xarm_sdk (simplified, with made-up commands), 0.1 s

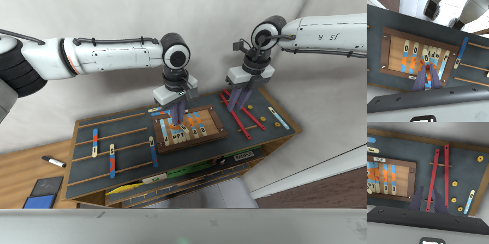R 508 -203 85, 0 1 -100, 27 -96 -1, 30. L 453 21 69, -1 0 -100, -62 78 1, 14. Base. Head 0 54. Camera 143 0 487, 58 0 -81, 0 -100 0
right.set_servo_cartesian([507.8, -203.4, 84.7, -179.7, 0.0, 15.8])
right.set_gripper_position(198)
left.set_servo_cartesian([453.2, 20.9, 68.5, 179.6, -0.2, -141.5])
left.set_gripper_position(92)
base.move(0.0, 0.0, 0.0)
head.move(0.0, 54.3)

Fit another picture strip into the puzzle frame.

right.set_servo_cartesian([510.5, -212.6, 86.3, -179.9, 0.1, 15.8])
left.set_servo_cartesian([454.6, -8.7, 63.0, 180.2, -0.2, -157.5])
left.set_gripper_position(0)
base.move(-0.1, 0.0, 0.0)
head.move(-0.2, 54.2)
